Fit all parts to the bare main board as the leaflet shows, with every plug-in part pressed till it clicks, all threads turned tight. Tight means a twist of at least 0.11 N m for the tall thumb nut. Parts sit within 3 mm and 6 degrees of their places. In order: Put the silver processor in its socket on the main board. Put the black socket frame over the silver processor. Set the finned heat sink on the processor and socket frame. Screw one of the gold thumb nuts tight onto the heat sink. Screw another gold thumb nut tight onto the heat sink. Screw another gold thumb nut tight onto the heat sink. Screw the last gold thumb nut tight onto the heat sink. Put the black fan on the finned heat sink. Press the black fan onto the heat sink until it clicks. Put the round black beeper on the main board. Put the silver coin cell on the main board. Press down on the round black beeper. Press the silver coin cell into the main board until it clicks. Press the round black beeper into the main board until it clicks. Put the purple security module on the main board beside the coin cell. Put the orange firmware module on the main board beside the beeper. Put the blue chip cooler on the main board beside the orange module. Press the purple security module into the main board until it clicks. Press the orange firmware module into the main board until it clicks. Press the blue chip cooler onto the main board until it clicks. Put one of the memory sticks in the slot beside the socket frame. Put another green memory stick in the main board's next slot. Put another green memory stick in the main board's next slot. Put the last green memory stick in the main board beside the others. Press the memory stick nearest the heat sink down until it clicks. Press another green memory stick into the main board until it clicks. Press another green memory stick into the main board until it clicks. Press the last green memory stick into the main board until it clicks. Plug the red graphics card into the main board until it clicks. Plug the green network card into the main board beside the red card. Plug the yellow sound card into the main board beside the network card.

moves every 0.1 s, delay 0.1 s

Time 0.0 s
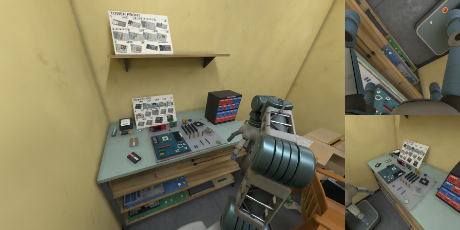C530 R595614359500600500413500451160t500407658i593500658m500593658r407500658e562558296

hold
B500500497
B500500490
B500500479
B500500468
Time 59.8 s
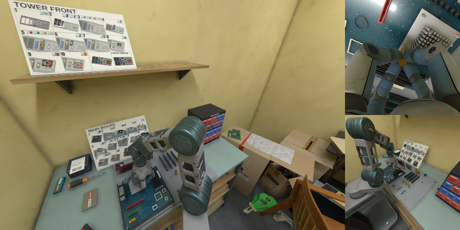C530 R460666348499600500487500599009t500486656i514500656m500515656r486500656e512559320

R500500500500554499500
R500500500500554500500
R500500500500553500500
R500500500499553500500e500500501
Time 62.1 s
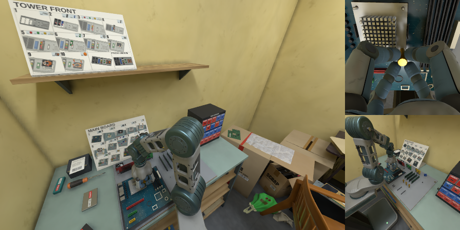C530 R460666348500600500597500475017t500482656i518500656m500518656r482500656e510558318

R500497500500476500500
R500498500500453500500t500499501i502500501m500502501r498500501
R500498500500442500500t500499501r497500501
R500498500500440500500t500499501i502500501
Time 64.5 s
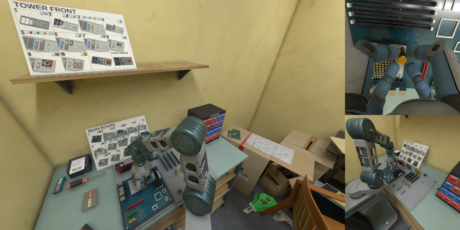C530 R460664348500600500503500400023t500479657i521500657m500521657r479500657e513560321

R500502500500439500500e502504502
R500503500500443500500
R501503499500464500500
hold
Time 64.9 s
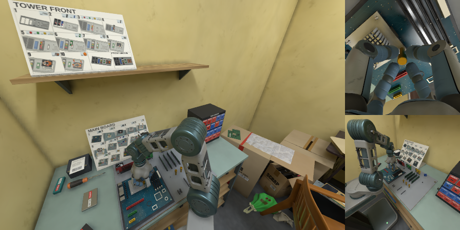C530 R460665348500600500571500429023t500479657i521500657m500521657r479500657e513561322

hold
hold
Rt500505500i495500500m500495500r504500500
hold
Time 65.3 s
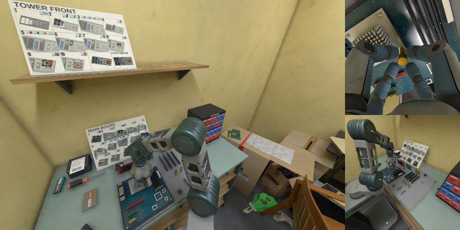C530 R460665348500600500571500430022t500479657i521500657m500521657r479500657e514561322

Rt500505500r504500500
Rt500505500i495500500m500495500r505500500
Rt500500499i499500500m500495500
Rt500499500m500499500r505500500
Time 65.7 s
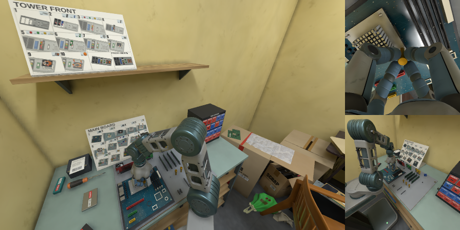C530 R460665348500600500571500430014t500484658i517500658m500516658r484500658e514561322

Rt500507497i490500495m500491495r508500496
Rt500518491i475500485m500477485r522500486
R500500501500504500500t500523487i468500479m500470479r529500479
R500500500500524500500r528500480
R500499500500546500500t500520488
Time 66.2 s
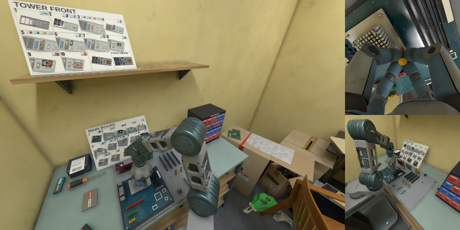C530 R460665348500600500570500429010t500485657i515500657m500514657r486500657e514561322

R501499500500558500500t500521487i468500478m500470479r529500479
R501499500500560500500t500524485i465500475m500466475r533500476
R501499500500560500500t500526483i462500471m500463472r536500472
R501499500500561500500t500527482i460500469m500462470r538500470
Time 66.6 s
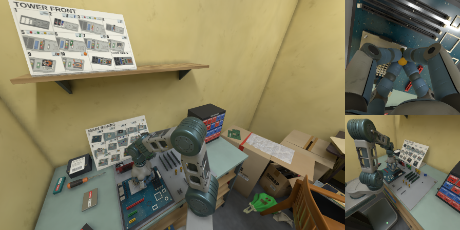C530 R460665348500600500491500400010t500485657i515500657m500514657r486500657e513560321

R501499500500561500500m500462469
R501499500500560500500i461500469
R501499499500560499500
R500499499500561499500
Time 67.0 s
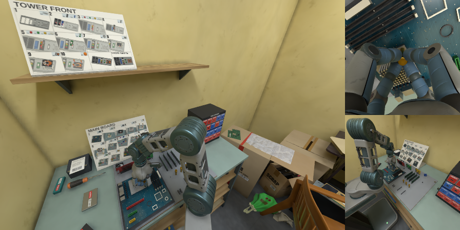C530 R460665348499600500424499435009t500486657i515500657m500514657r486500657e513560321

R501499499500561500500
R501499499500560500500e502501500
R500499499500560500500
R500499499500560500500
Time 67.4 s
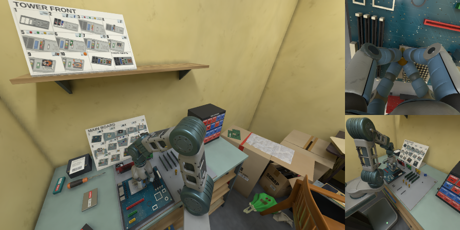C530 R460665348500600500404500529009t500486657i515500657m500514657r486500657e513559321

R500499499500560500500
R500499499500560500500
R500499499500560500500
R500499499500560500500
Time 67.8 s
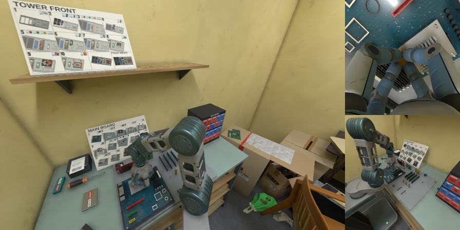C530 R460665348500600500462500592009t500486657i515500657m500514657r486500657e512559320

R500499499500560500500
R500499500500560500500
R500499500500560500500e501499500
R500499500501561500500
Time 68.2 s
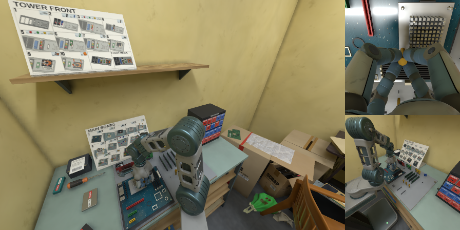C530 R460665348500600500537500593009t500486657i515500657m500514657r486500657e511559320

R500499500501561500500
R500499500500561500500
R500499500500560500500
R500499500500556500500
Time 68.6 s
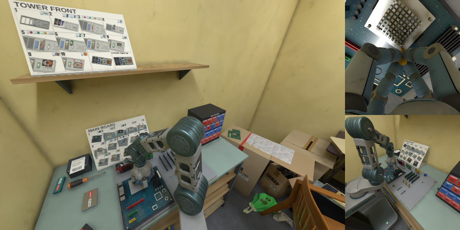C530 R460666348500600500598500519009t500486657i515500657m500514657r486500657e510558319

R500499500500536500500
hold
R500499500500502500500
hold
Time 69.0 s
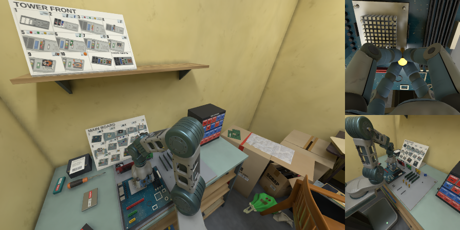C530 R460666348500600500597500477009t500486657i515500657m500514657r486500657e510558318

hold
Ri461499469m501462470r538499469
hold
R500498500
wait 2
Rt500514492i478499487m501479487r521499487
Rt500499500i499500500m500499500r499500500
Rt500498500i502500500m500502500r498500500
R500498500t500496500i504500500m500504500r496500500
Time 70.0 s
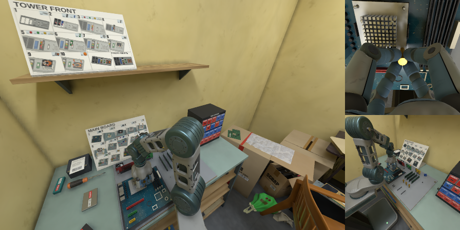C530 R460665348500600500597500477014t500483657i517500658m500516658r484500657e510558318

Rt500497499i504500499m500504499r497500499
hold
Rt500498500r498500500
Rm500502500r498500500
R500499500m500502501r498500501
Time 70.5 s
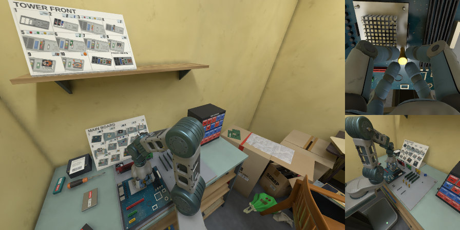C530 R460665348500600500597500477021t500480657i520500657m500520657r481500657e510558318

R500498500t500499501i501500501r498500501
R500497500500487500500
R501498500500463500500
R501499500500446500500
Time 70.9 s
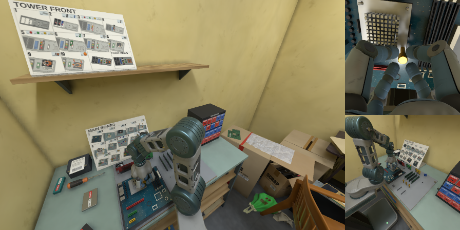C530 R460664348500600500600500501024t500479658i521500658m500521658r479500657e511558318

R500499500500441500500
R500499500500440500500
R500500500500440500500
R500500500500440500500
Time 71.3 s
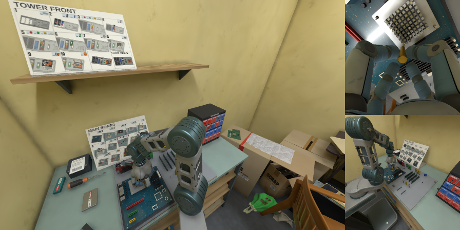C530 R460664348500600500564500577024t500479658i521500658m500521658r479500657e512558319

R500500500500440500500
R500500500500439500500
R500500500499439500500
R500500500499440500500
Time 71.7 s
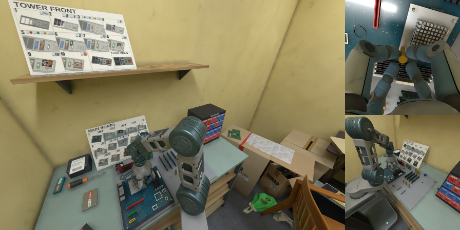C530 R460664348500600500480500598024t500479658i521500658m500521658r479500657e512559319

R500500501500440500500
R500500500500440500500
R500500500500440500500
R500500500500440500500
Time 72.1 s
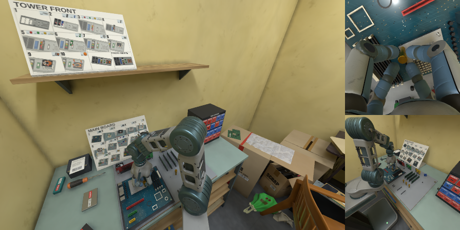C530 R460664348500600500412500547024t500479658i521500658m500521658r479500657e513559320

R500500500500440500500
R500500500500440500500
R500500500500439500500
R500500500500439500500
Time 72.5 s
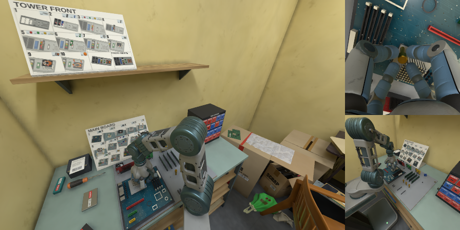C530 R460664348500600500404500472024t500479658i521500658m500521658r479500657e513559320

R500500500500440500500
R500500500500440500500
R500499500500440500500
R500499500500440500500
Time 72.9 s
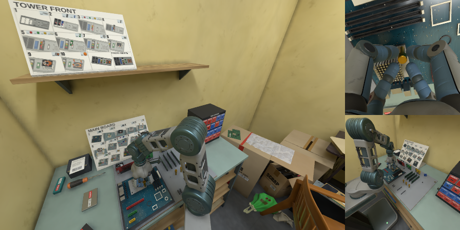C530 R460664349500600500471500404024t500479658i521500658m500521658r479500657e514559321

R500500500500440500500
R500502500500440500500
R500503500500440500500
R500503500500453500500
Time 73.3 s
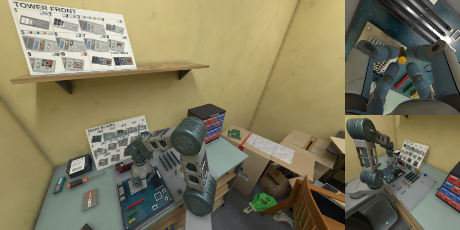C530 R460665348500600500555499417024t500479658i521500658m500521658r479500657e513560321

R500502500500476501500
hold
hold
hold
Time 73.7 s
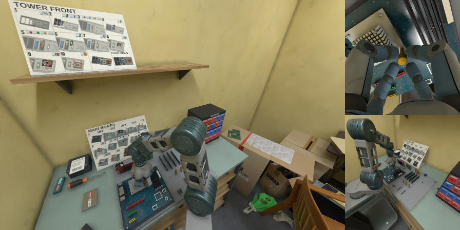C530 R460665348500600500572500430024t500479658i521500658m500521658r479500657e513560321

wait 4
R500501500t500505500i494500500m500495500r505500500
hold
R500500500t500505500i494500500m500495500r505500500
Rt500505500i494500500m500495500r505500500
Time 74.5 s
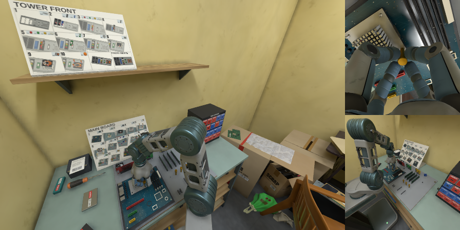C530 R460665348500600500572500430015t500483658i517500658m500517658r483500658e513560321

Rt500501500i499500499m500495500r501500500
Rt500511494i483500490m500484491r516500491
Rt500521487i468500478m500470479r531500479
Rt500527481i461500469m500462469r538500470
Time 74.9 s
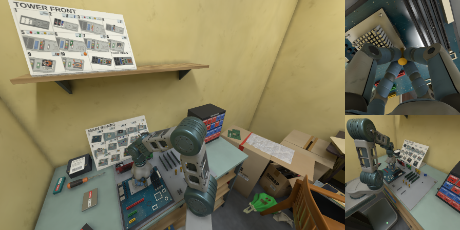C530 R460665348500600500572500430011t500485657i515500658m500515658r485500657e513560321

R500499500500513500500i460500468m500462469r538500469e502502501
R500499500500537500500t500526482m500462469r538500469
R500499500500554500500r538500470
R500499500500559500500i461500469
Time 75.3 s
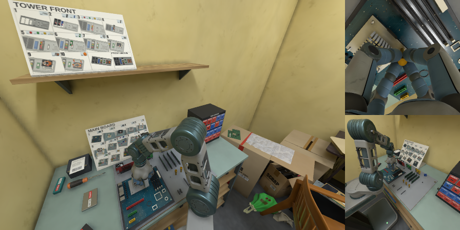C530 R460666348500600499534500406009t500486656i514500657m500514657r486500657e513560322

R500499500500560500500
R500499500500561500500
R500499500500561499500
R500499500500560499500
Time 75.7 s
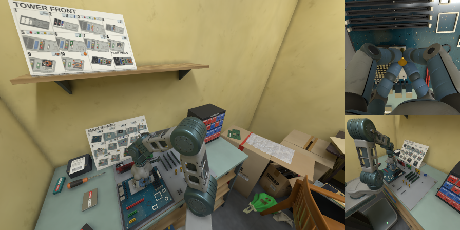C530 R460666348500600500448500414009t500486656i514500657m500514657r486500657e513560321

R500499500500560500500
R500498500500561500500
R500498500500561500500e502501500
R500499500500560500500
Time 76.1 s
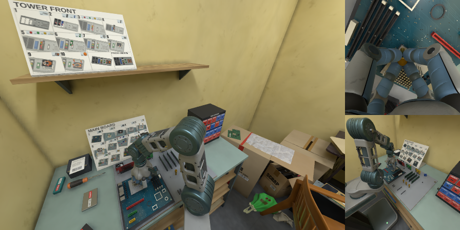C530 R460666348500600500401500486009t500486656i514500657m500514657r486500657e513560321

R500498500500560500500
R500498500500561500500
R500498500500561500500
R500498500500560500500
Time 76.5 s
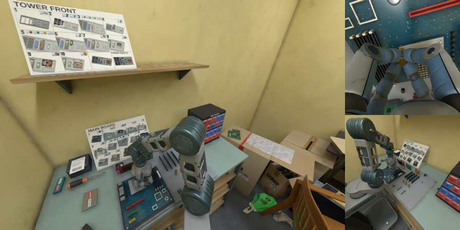C530 R460666348500600500426500568009t500486656i514500657m500514657r486500657e512559321

R500499500500560500500
R500498500500560500500
R500498500500560500500
R500498500500561500500e501500500
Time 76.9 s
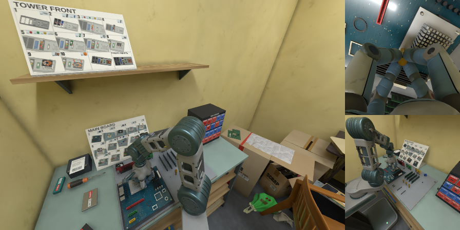C530 R460666348500600500505500600009t500486656i514500657m500514657r486500657e511559320

R500498500500561500500
R500498500500560500500
R500498500500560500500
R500498500500560500500
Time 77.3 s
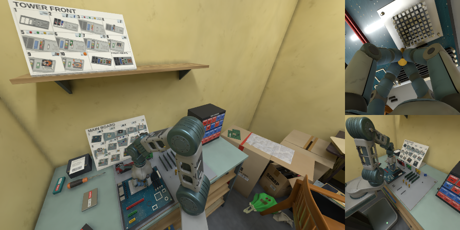C530 R460666348500600500581500559009t500486656i514500657m500514657r486500657e511559320

R500498500500561500500
R500498500501561500500
R500498500501547500500
R500498500500523500500
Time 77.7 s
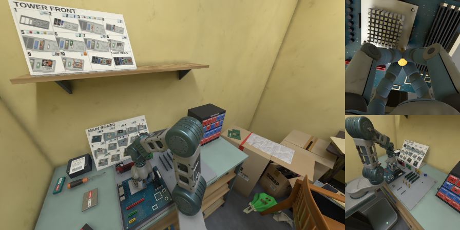C530 R460666348500600500598500481009t500486656i514500657m500514657r486500657e510558318

R500498500500506500500
Rt500523485i463500473m500464472r536500473
Rt500518489i470499480m500471479r529499480
Ri471499481m500471480r528499481
hold
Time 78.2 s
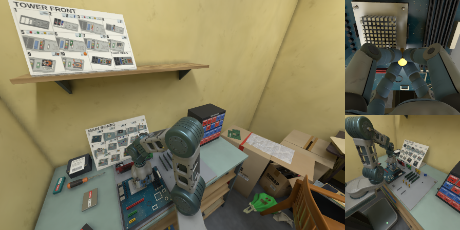C530 R460666348500600500597500476010t500485657i514500657m500514657r486500657e510558318

R500497500
hold
Rt500520488i469499479m500469478r530499479
Rt500522486i465499475m500466474r534499475
Rt500525484i462499471m500463470r537499471
Rt500520488i469500479m500469478r531500479
Rt500507496i489500494m500489494r511500494
R500496500t500499500i501500500m500501500r499500500
Rt500497500i503500500m500503500r497500500
Rt500496500i504500500m500504500r496500500
hold
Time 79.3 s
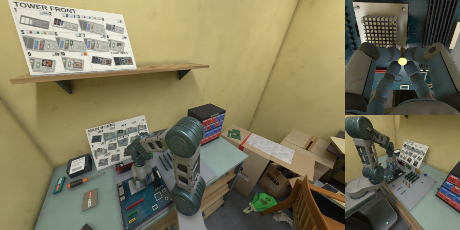C530 R460665349500600500597500476016t500483657i517500657m500518658r482500657e510558318

hold
Rt500498500i503500500m500502500r498500500
Rm500502500
R501499499r498500500
R501498500500496500500e504500503
R500497500500476500500t500499501
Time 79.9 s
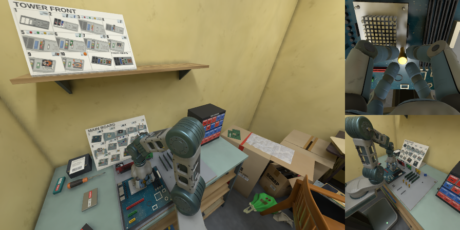C530 R460664348500600500597500477022t500479657i521500657m500521657r479500657e511558318

R500498500500454500500
R499499500500442500500
R500500500500440500500
R501500500499440500500
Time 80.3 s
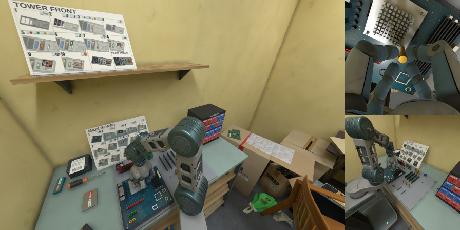C530 R460664349500600500591500542024t500478658i521500657m500521657r479500657e512558319

R500500500499440500500
R500500500500439500500
R500500500500439500500
R500499500500440500500
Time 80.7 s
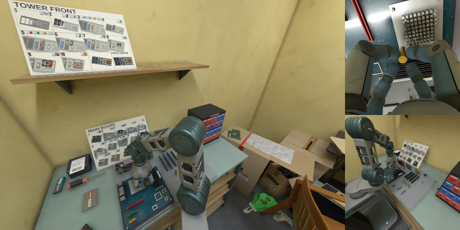C530 R460664348500600500536500593024t500478658i521500657m500521657r479500657e512559320

R500500500500440500500
R500500500500440500500
R500500500500440500500
R500500500500440500500
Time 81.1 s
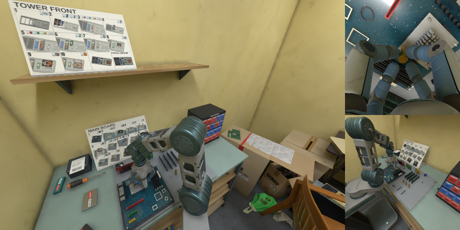C530 R460664348500600500441500581024t500478658i521500657m500521657r479500657e513559320

R500500500500440500500
R500500500500439500500
R500500500500439500500
R500500500500440500500
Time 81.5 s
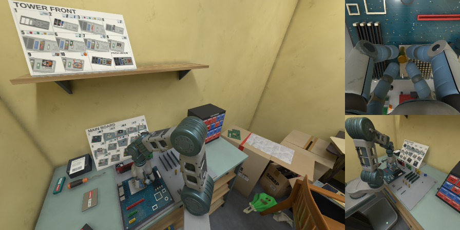C530 R460664348500600500400500505024t500478658i521500657m500521657r479500657e514559320

R500499500500440500500
R500499500500440500500
R500500500500440500500
R500500500500440500500
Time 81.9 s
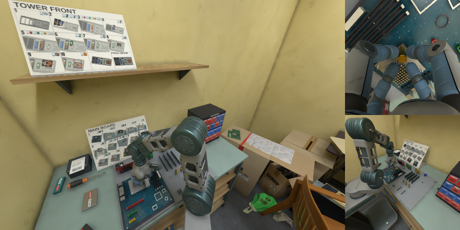C530 R460664348499600500425499434024t500478658i521500657m500521657r479500657e514559321

R500500500501439500500
R500500500501439500500
R500500500500440500500
R500502500500440500500
